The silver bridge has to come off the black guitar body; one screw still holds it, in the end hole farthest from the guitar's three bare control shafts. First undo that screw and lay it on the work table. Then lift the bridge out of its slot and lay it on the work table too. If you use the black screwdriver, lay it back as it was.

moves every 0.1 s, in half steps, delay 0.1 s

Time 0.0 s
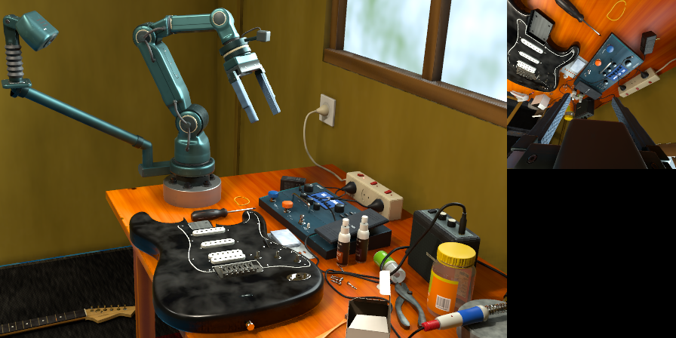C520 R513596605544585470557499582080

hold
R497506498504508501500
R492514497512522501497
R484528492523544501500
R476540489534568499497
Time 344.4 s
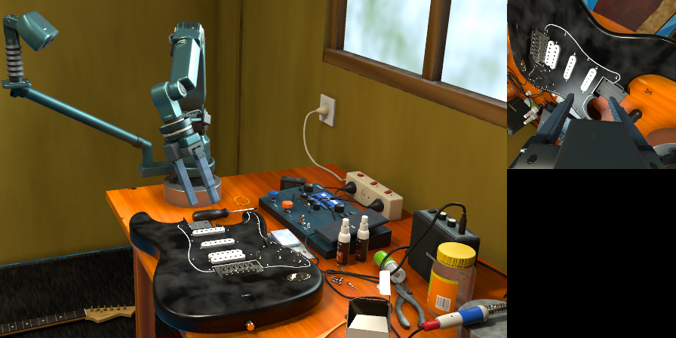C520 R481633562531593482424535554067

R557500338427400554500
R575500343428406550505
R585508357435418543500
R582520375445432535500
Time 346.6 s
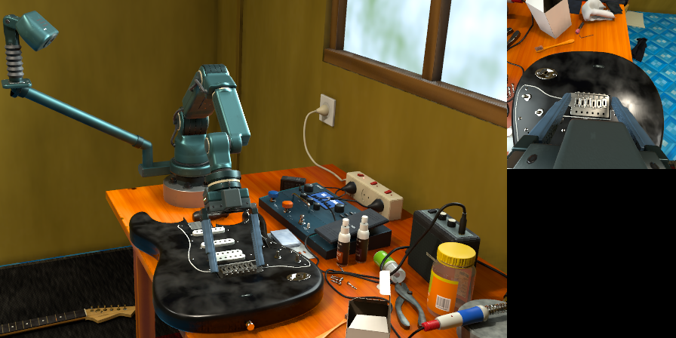C520 R500645518519582446406500466079

R500500500500500500460
R500500500500500500490
R500500500500500500490
R500500500500500500490
hold
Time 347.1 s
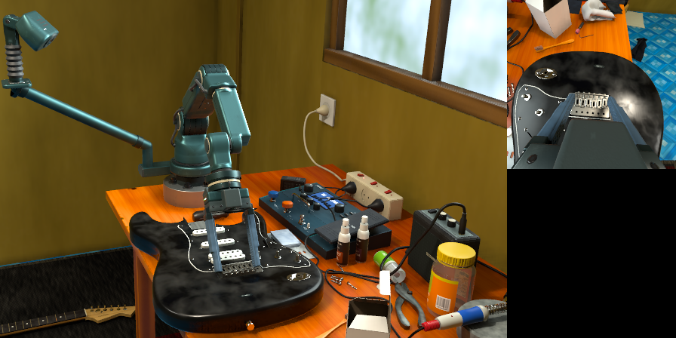C520 R500645518519582446406499466064

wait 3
R500480500
R500458500
R501434498
R501422503
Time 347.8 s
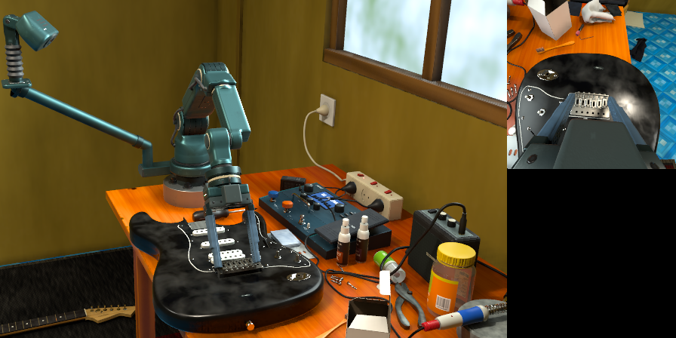C520 R500642518519582447406499465064

R503420517502490501500
R509424537506478506500
R516434576513454513500
R523444612520434521500
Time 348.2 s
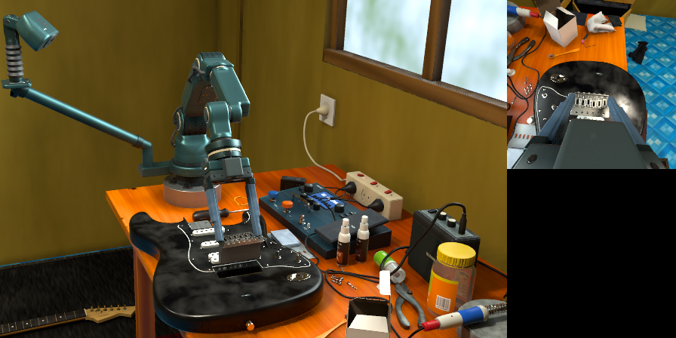C520 R501629522521584449409498459064

R528462644521416522500
R531480661522406517500
R533494669519400511500
R533500672518398502500
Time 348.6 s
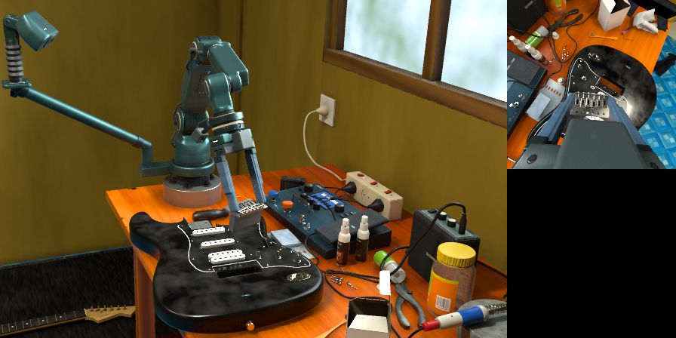C520 R505623544529591471436496423064

R533500672515398496500
R533500672511398488500
R532504667508402481500
R529512660505408475500
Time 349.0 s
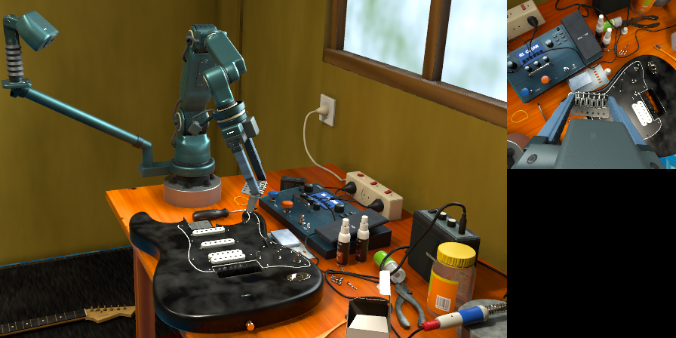C520 R512623575542591501495503400064

R525528645502416472500
R521544626500428471500
R514568594500446478500
R509584562500466486500
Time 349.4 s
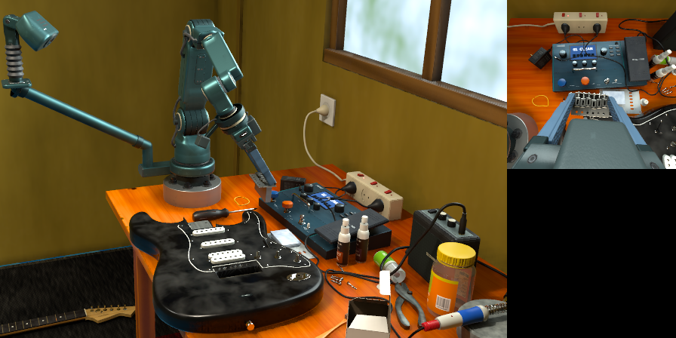C520 R515630596551584521537501407064

R504582534500482493500
R500568514
R498542503
hold
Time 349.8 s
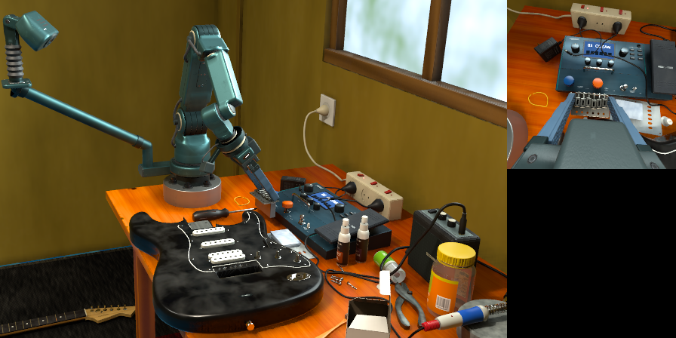C520 R516642601552582525544500410064

hold
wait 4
R500508500
R500516500
R499524502
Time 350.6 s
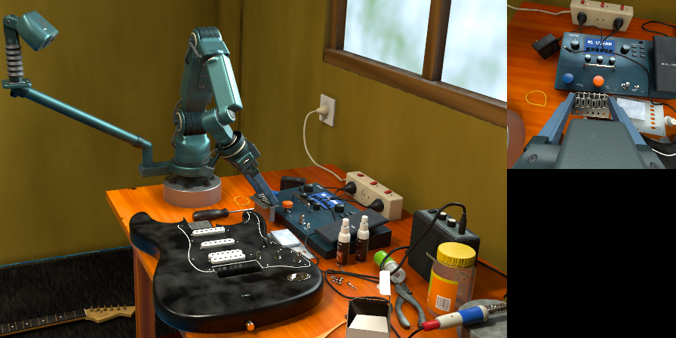C520 R516643600551582525544500410064

R499524502
hold
R500508500
hold
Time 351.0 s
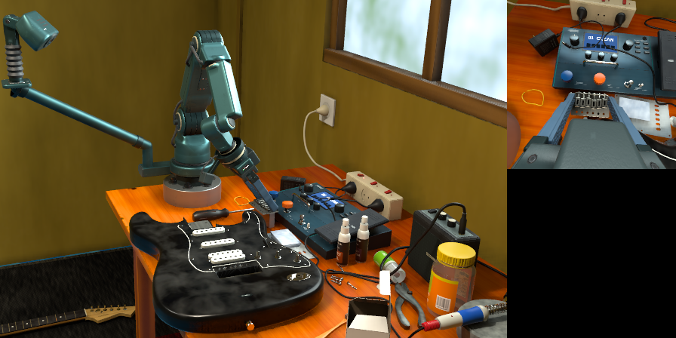C520 R516647601551582525544500410064

hold
hold
R500502500500500500510
R500502500500500500509
hold
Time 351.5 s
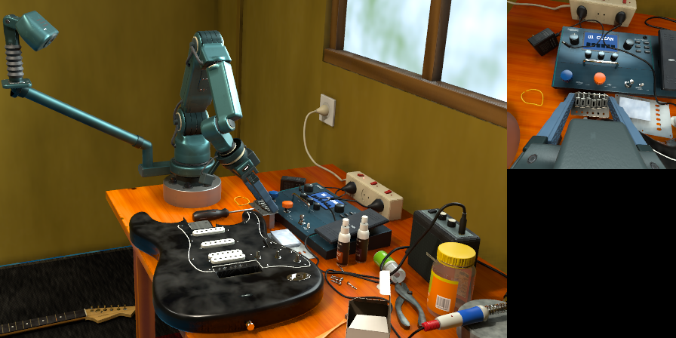C520 R516647601551582525544500410074

R500500500
R500500500502500501508
hold
hold
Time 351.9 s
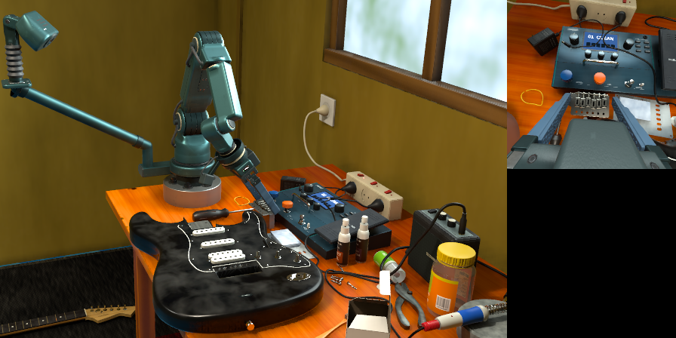C520 R516647601551582525544500410080

hold
R498490499
R497474498
R495454497
R493440496
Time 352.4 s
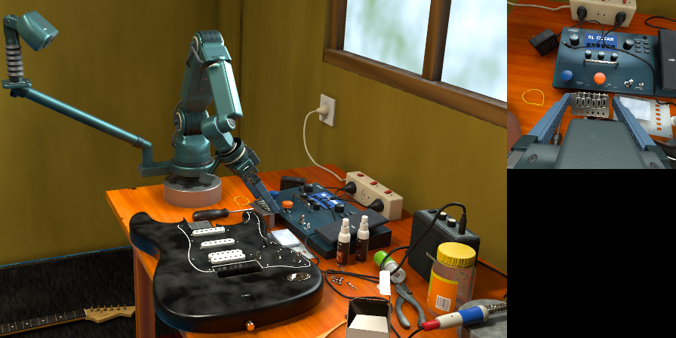C520 R516646601551582526544501410080

R491426496
R489414495
R491414496
R492428497
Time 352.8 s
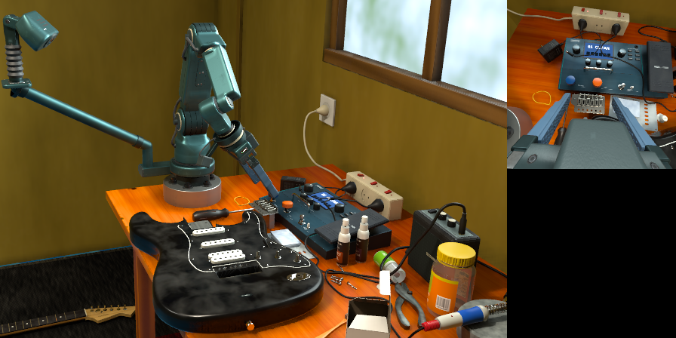C520 R514635600551582525544500410080

R496452499
hold
R500490500
hold
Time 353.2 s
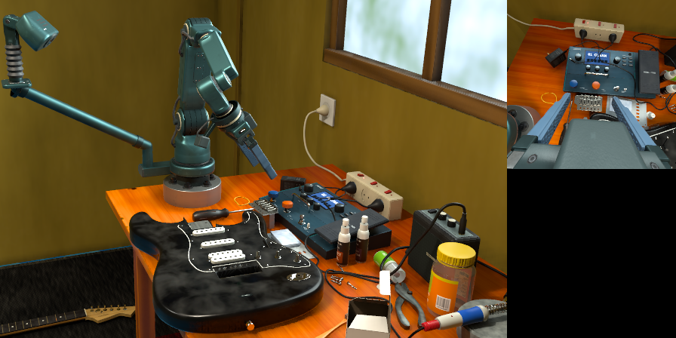C520 R513625599551582525544501410080

hold
hold
hold
hold
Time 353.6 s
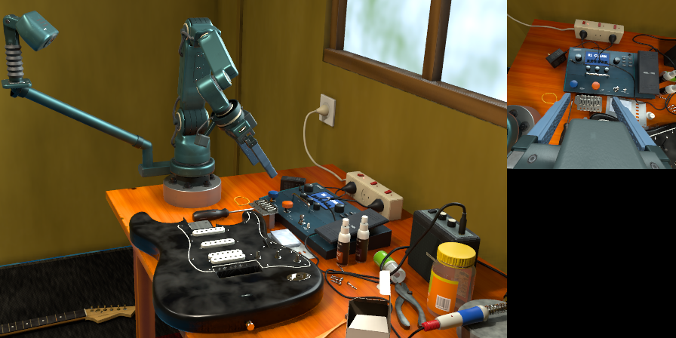C520 R513625599551582526544501410080

hold
hold
hold
hold
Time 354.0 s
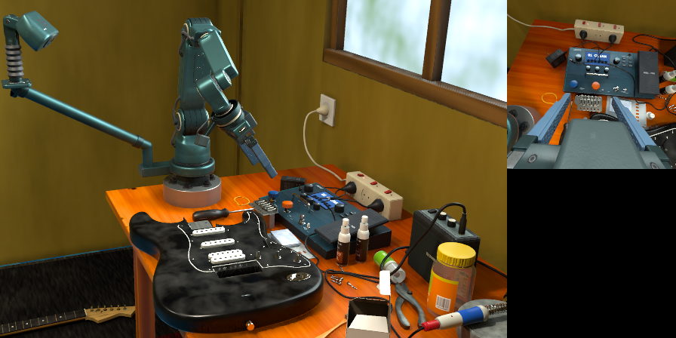C520 R513625599551582526544501410080

done
